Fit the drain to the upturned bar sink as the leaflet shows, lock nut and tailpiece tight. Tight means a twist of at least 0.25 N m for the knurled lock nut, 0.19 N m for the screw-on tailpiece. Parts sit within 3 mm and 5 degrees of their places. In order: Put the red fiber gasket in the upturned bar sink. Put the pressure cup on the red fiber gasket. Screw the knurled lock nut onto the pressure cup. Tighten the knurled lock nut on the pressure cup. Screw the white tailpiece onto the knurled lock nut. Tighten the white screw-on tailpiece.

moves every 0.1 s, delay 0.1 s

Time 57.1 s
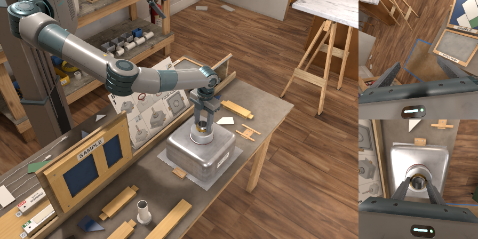C545 R531751490500600500563500422057e456659457 L485711698549582530497536407128e392641737

R498499500500568500500
R498499500500568500500
R498499500500568500500
R498499500500568500500
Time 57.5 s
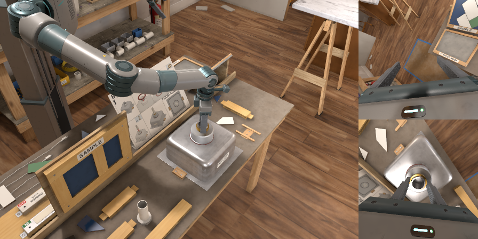C545 R531751490500600500490500400057e456659457 L485711698549582530497536407128e392641737

R498499500500568500500
R498499500500569500500
R498499500500569500500
R498499500500568500500e503501504
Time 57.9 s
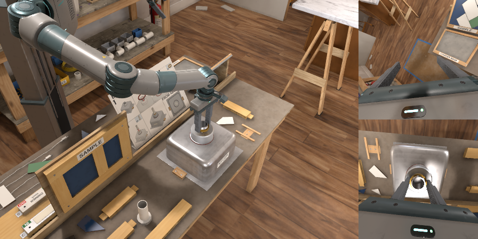C545 R531751490500600500423500436057e455660457 L485711698549582530497536407128e392641737

R498499500500568500500
R498499501500568500500
R498499501500567500500
R498499501500558500500
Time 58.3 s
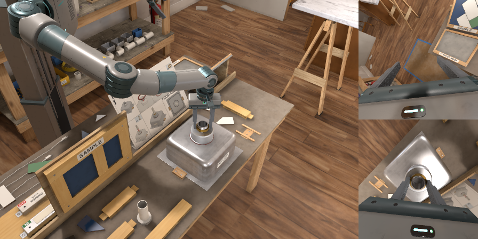C545 R531751490500600500400500508057e455661457 L485711698549582530497536407128e392641737

R498499501501545500500
R498499500501528500500
hold
hold
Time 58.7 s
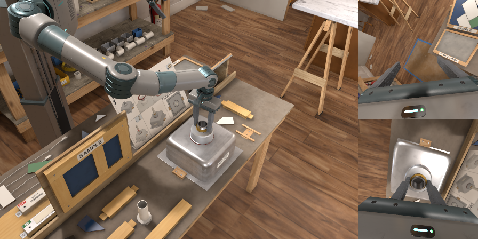C545 R531751490500600500421500562057e455661457 L485711698549582530497536407128e392641737

hold
hold
hold
R498499501500489500512
R498499501500477500500
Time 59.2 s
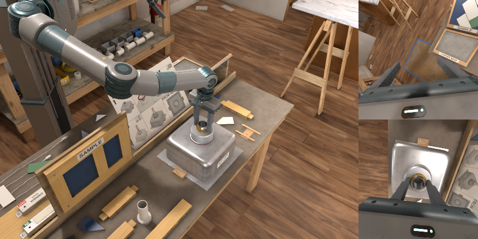C545 R531751490500600500423500564057e455661457 L485711698549582530497536407128e392641737

R498499501500459500500
R499499499500445500500
R499499498500436500500
R499499498500433500500
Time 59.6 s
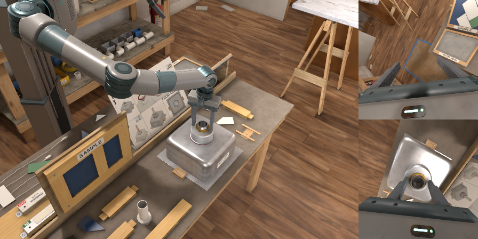C545 R531751491500600500405500531069e455661457 L485711698549582530497536407128e392641737

R499499499500432500500
R499499499500432500500
R499499499500431500500
R499499499500431500500
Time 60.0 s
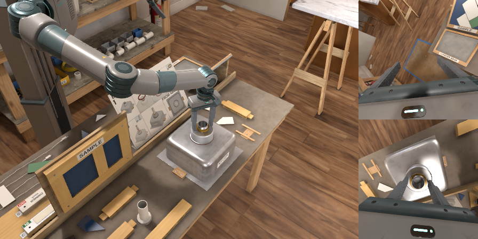C545 R531751490500600500410500456069e456661457 L485711698549582530497536407128e392641737

R498499499500431500500
R498499499500431500500
R498499499500431500500e503495503
R499499499500431500500
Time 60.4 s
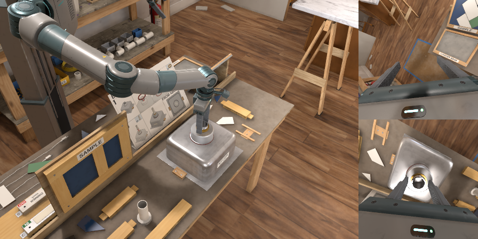C545 R531751490500600500468500405069e456660457 L485711698549582530497536407128e392641737

R499499499500431500500
R499499499500432500500
R499499499500432501500
R499499499500431501500
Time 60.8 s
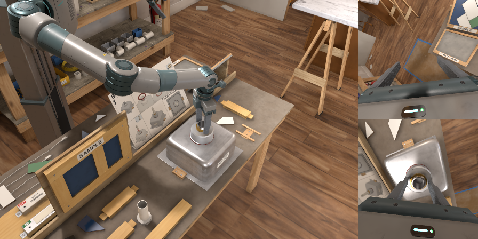C545 R531751490500600500545500411069e456659457 L485711698549582530497536407128e392641737

R499499499500431500500
R498500500500431500500
R498499499500431500500
R499499499500431500500
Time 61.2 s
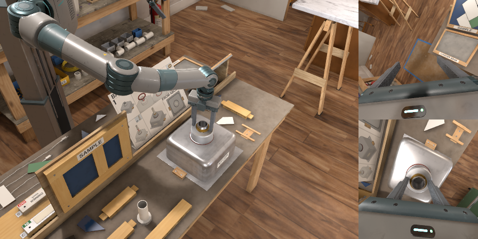C545 R531751490500600500595500468069e456658457 L485711698549582530497536407128e392641737

R499499499500431500500
R499499499500432500500
R499499499500432500500
R499499499500432501500
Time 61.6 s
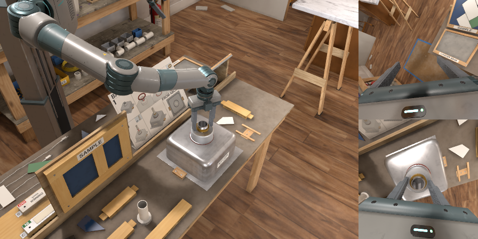C545 R531751490500600500589500545069e456658457 L485711698549582530497536407128e392641737

R498500499500431501500
R498500500500433500500
R498499500500442500500
R499499499500454500500
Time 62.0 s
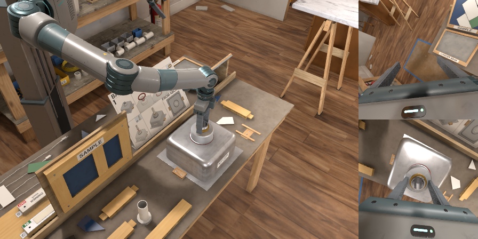C545 R531751490500600500532500595069e456658457 L485711698549582530497536407128e392641737

R499499499500471500500
hold
hold
hold
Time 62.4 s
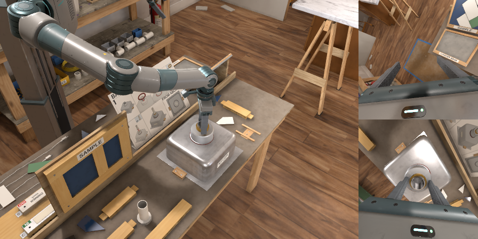C545 R531751490500600500492500600069e456658457 L485711698549582530497536407128e392641737

hold
hold
R499499499500511500460
R499499499500524500460
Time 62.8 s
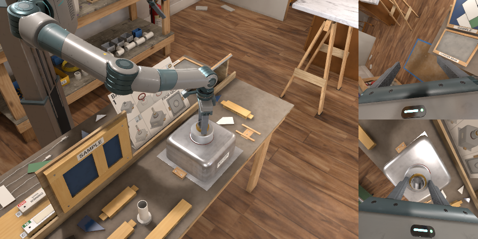C545 R531751490500600500491500600069e456658457 L485711698549582530497536407128e392641737

R498499500500541500460
R498499500500554500490
R498499500500563500490e502500504
R498499500500567500490
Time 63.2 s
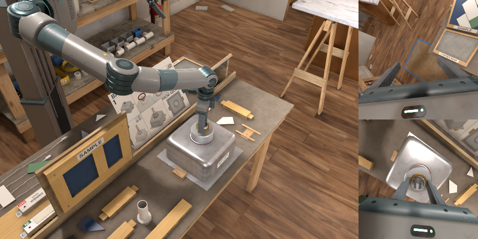C545 R531751490500600499537501593056e456658457 L485711698549582530497536407128e392641737

R498499500500568499500
R498499500500569499500
R498499500500569500500
R498499500501569500500
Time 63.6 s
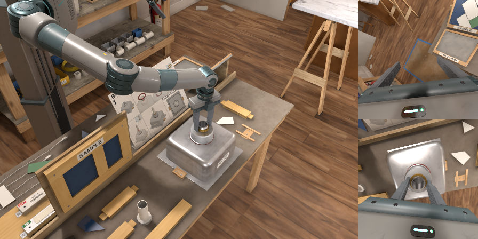C545 R531751490500600499592500540056e456658457 L485711698549582530497536407128e392641737

R498499500501569500500
R498499500500569499500
R498499500500569499500
R498499500500569499500e503499503
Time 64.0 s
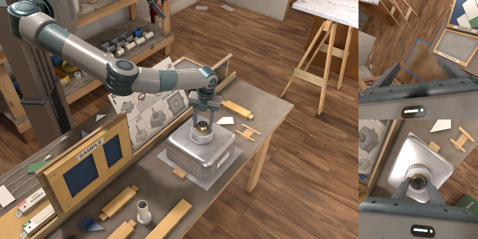C545 R531751490499600500593500464056e456659458 L485711698549582530497536407128e392641737

R498499500500569499500
R498499500500569499500
R498499500500569499500
R498499500500568500500
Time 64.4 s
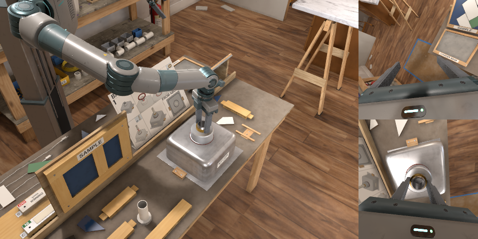C545 R531751490500600500540500408056e456659458 L485711698549582530497536407128e392641737

R498499500500568500500
R498499500499569500500
R498499500499569500500
R498499500500569500500
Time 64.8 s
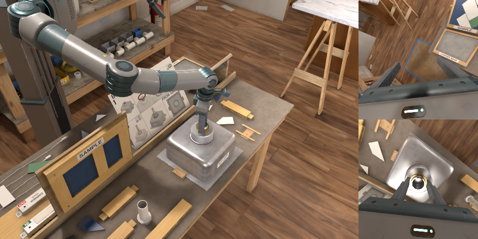C545 R531751490500600501464500407056e456659457 L485711698549582530497536407128e392641737

R498499500500569500500
R498499500500569500500
R498499500500569500500
R498499500500569500500
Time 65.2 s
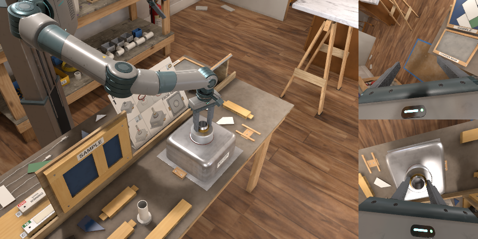C545 R531752490500600500405500469056e455661457 L485711698549582530497536407128e392641737

R498499500500569500500
R498499500500567500500
R498499500500558500500
R498499500500545500500
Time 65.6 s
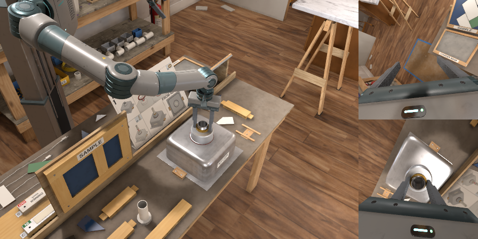C545 R531752490500600500407500536056e455661457 L485711698549582530497536407128e392641737

R498499500500528500500
hold
hold
R498499500501502500500
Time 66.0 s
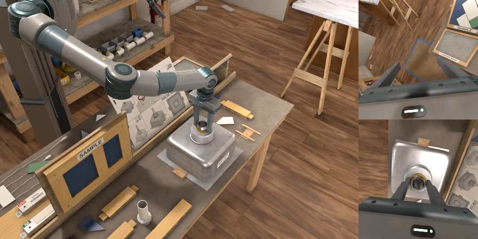C545 R531752490500600500423500563056e455662457 L485711698549582530497536407128e392641737

hold
hold
R498499500500489500512
R498499500500476500500
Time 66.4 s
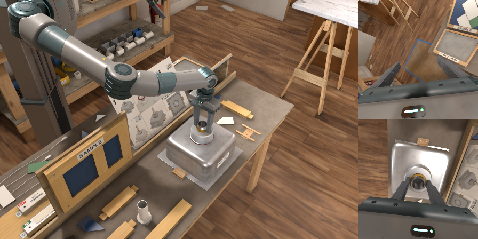C545 R531752490500600500423500564056e455662457 L485711698549582530497536407128e392641737

R498499500500458500500e504496504
R499498499500444500500
R499498499500436500500
R499499499500432500500
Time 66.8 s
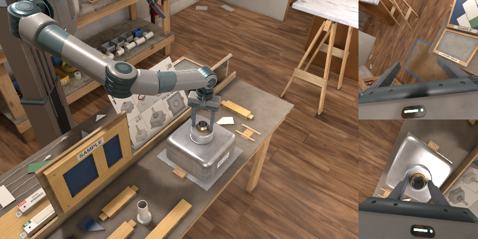C545 R531751491500600500401500512068e456661457 L485711698549582530497536407128e392641737

R499499499500431500500
R499499499500431500500
R499499499500431500500
R499500499500431500500
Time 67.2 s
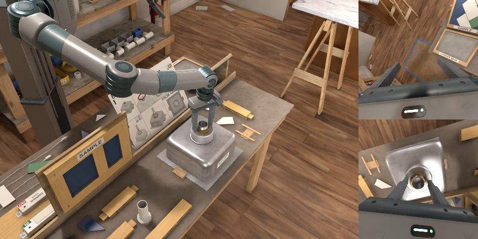C545 R531751490500600500416500446068e456660457 L485711698549582530497536407128e392641737

R499500499500430500500
R498499499500430500500
R498499499500430500500
R498499499500431500500
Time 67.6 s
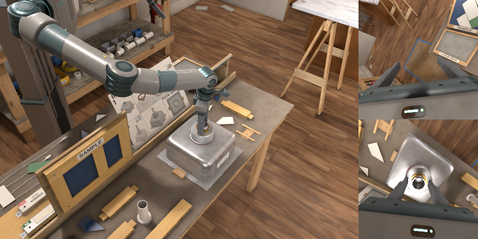C545 R531752490500600500480500402068e456660457 L485711698549582530497536407128e392641737

R499499499500431500500
R499499499500431500500
R499499500500431500500
R499499500500431501500
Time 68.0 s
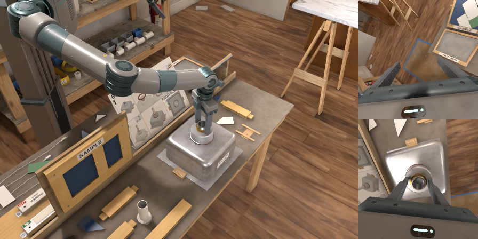C545 R531752490500600500563500423068e456659457 L485711698549582530497536407128e392641737

R499499499500431501500
R499499499500430500500
R498499499500430500500
R498499499500430500500
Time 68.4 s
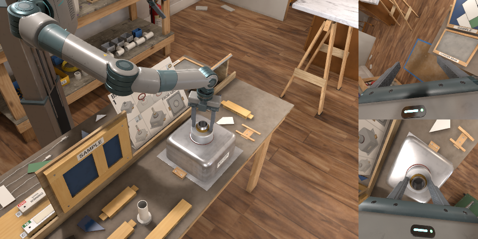C545 R531752491500600500598500481068e456659458 L485711698549582530497536407128e392641737

R498499499500431500500
R499499499500431500500
R499499499500431500500
R499499499500431500500
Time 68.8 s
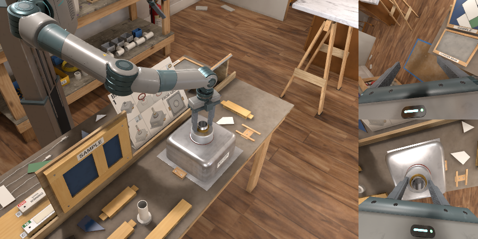C545 R531752490500600500582500557068e456659457 L485711698549582530497536407128e392641737

R499499499500431501500
R499499499500432500500e502497503
R499499499500441500500
R498499499500454500500
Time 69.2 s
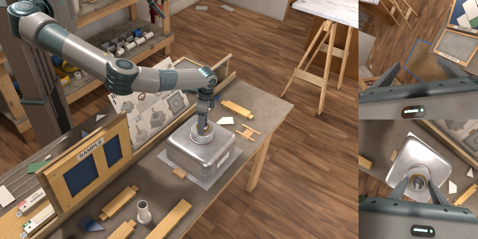C545 R531751490500600500511500599068e456658457 L485711698549582530497536407128e392641737

R498499499500471500500
hold
hold
hold
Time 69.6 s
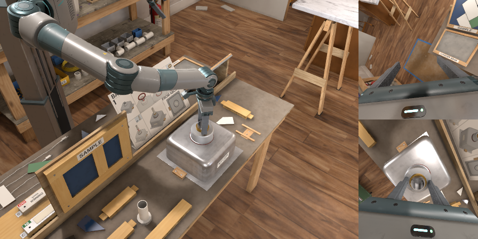C545 R531751490500600500486500599068e456657457 L485711698549582530497536407128e392641737

hold
hold
R499499500500511500460
R499500500500524500460
R499500500500542500460
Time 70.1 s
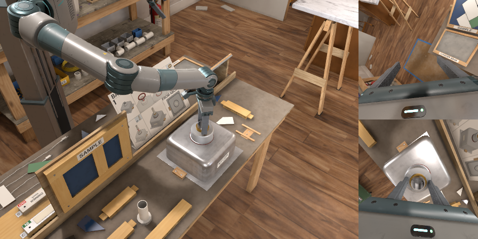C545 R531751490500600500488500599067e456657457 L485711698549582530497536407128e392641737

R498500500500555500490
R498500500500564500490
R498500500500567500490
R498500500500569500500
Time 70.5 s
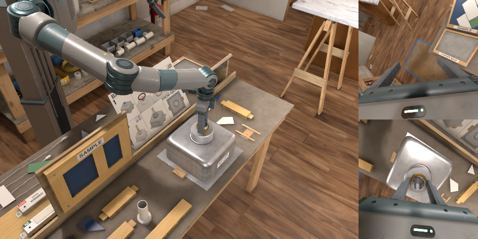C545 R531751490500600499550500586056e456658458 L485711698549582530497536407128e392641737

R498500500500569500500
R498500500500569500500
R498500500500569500500e502501504
R498500500500570500500
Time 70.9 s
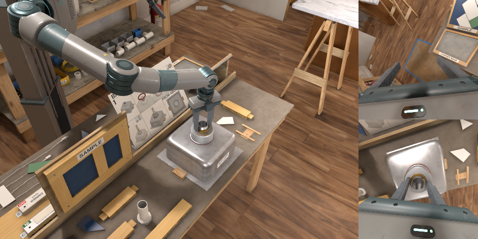C545 R531752490500600500594500535056e456659458 L485711698549582530497536407128e392641737

R498500500500570500500
R498500500500570499500
R498500500500569499500
R498500500500569500500
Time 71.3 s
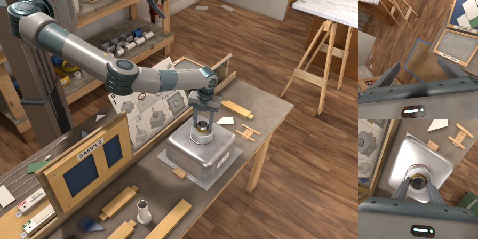C545 R531752490500600500590500457056e456659458 L485711698549582530497536407128e392641737

R498500500500569500500
R498500500500570500500
R498500500500570500500
R498500500500570500500
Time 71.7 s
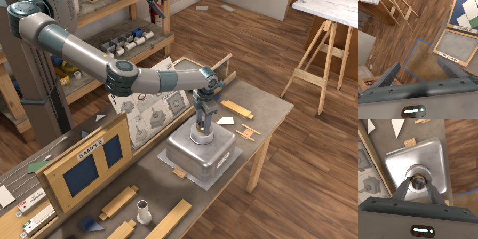C545 R531752490500600500533500406056e456660458 L485711698549582530497536407128e392641737

R498500500499569500500e502499504
R498500500499569500500
R498500500499569500500
R498500500499569500500
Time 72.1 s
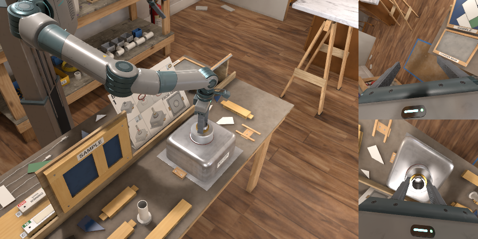C545 R531752490500600501456500410056e456660457 L485711698549582530497536407128e392641737

R498500500500570500500
R498500500500570500500
R498500500500570500500
R498500500500569500500
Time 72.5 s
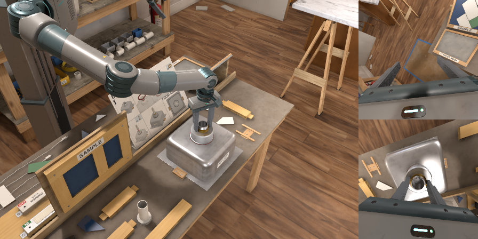C545 R531752490500600500405500468056e456660457 L485711698549582530497536407128e392641737

R498500500500567500500
R498500500500558500500
R498500501500546500500
R498500500500529500500
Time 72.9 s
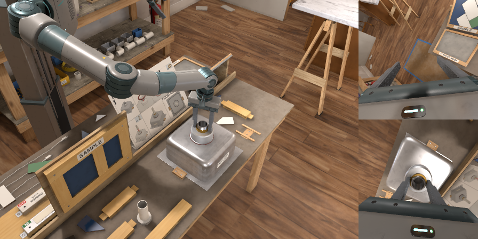C545 R531752490500600500409500542056e455661457 L485711698549582530497536407128e392641737

hold
hold
hold
hold
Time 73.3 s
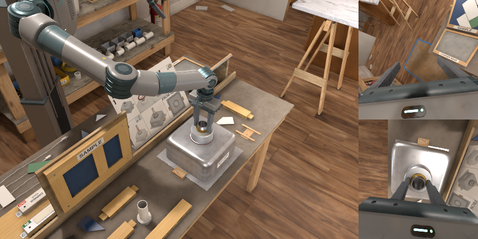C545 R531752490500600500423500564056e455662457 L485711698549582530497536407128e392641737

hold
R498500500500500500513
hold
hold
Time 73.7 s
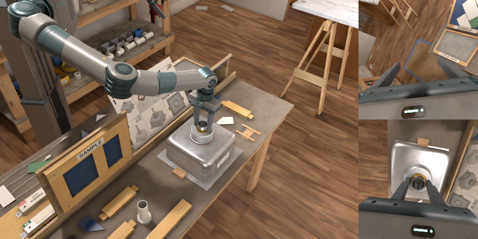C545 R531752490500600500423500564069e455662457 L485711698549582530497536407128e392641737

hold
R499498499500488500500
R499498499501467500500
R499499499501448500500
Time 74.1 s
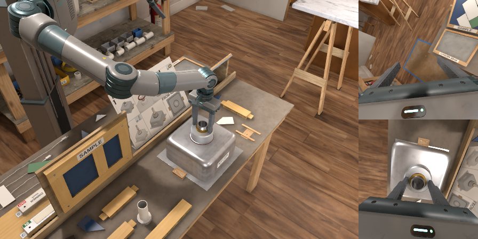C545 R531752491500600500419500559069e455662457 L485711698549582530497536407128e392641737

R499499499500437500500
R499499499500433500500
R499499499500431500500
R499499499500431500500
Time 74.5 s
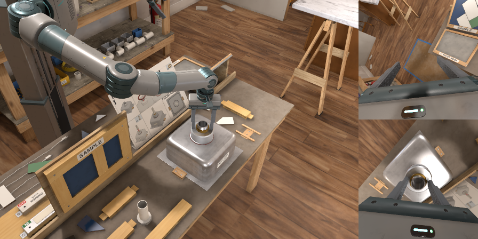C545 R531752490500600500400500493069e456661458 L485711698549582530497536407128e392641737

R499499499500431500500
R499499499500431500500
R498499499500431500500
R498499499501431500500
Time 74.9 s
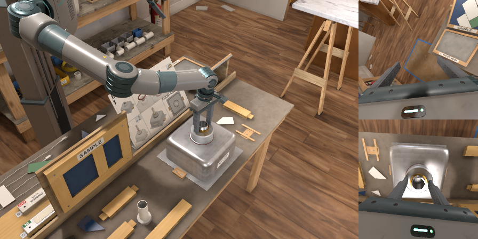C545 R531752490500600500435499424069e456661458 L485711698549582530497536407128e392641737

R498499499501431500500e502496502
R499499499501431500500
R499499499500431500500
R499499500500431500500
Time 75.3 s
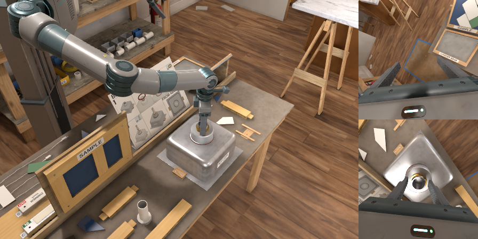C545 R531752490500600500508500400069e456660458 L485711698549582530497536407128e392641737

R499499499500431500500
R499499499500431500500
R499499499500431500500
R498499499500431500500
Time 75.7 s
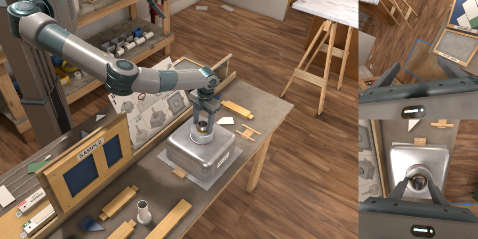C545 R531752490500600500576500435069e456659458 L485711698549582530497536407128e392641737

R498499499501431500500
R499499499501431500500
R499499500500431500500
R499499500500437500500
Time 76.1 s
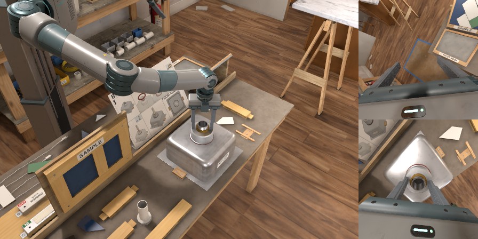C545 R531752490500600500600500509069e456659457 L485711698549582530497536407128e392641737

R499499500500447500500
R499499499500463500500
R498500499500479500500
hold
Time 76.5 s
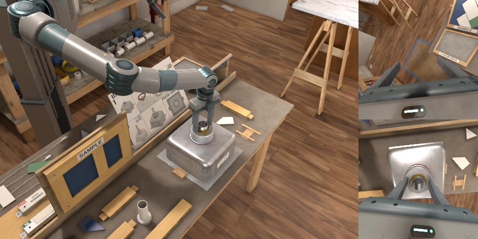C545 R531752490500600500579500561069e456659458 L485711698549582530497536407128e392641737

hold
R499499499
hold
R499499499500500500460
R499499499500500500460
